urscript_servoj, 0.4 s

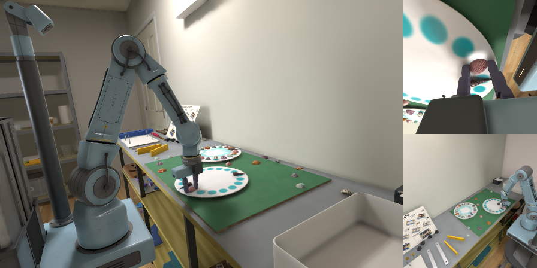R joints -23 20 -29 140 16 28 51, 378 -12 876, 0 0 -100, -100 -10 0, 30. Torso joints 466. Camera 58 -699 1221, 46 86 -20, 87 -49 -9
servoj([-0.3996, 0.3437, -0.5090, 2.4433, 0.2778, 0.4913, 0.8953])
rq_move(148)
set_torso([0.466])

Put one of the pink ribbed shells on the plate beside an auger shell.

rq_move(95)
